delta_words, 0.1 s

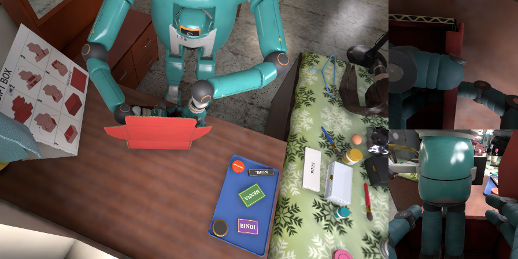R 24 706 450, 97 24 6, 9 -10 -99, 86, tips 0 -52 146, 12 51 146, -12 52 147. L 25 772 460, -15 99 -2, 99 15 6, 5, tips 0 10 127, 12 -12 131, -12 -12 131. Base. Camera 796, 5 86 51, 100 -6 0

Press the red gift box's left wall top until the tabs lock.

R left 13 up 12 near 1 tipnear 1 tipleft 1 close 6t500504500i500496500m500496500 L left 1 tipright 2 close 5t500496498i500504497m500505497 B500500500
